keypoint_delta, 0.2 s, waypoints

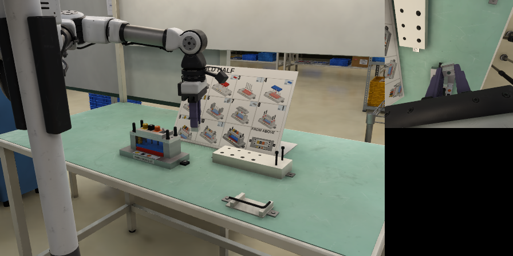R 3 297 1003, 1 100 0, -25 0 -97, 23. Base. Camera 452, -1 30 95, 100 2 0

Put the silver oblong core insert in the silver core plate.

R452500547502500485499500513 B500500500
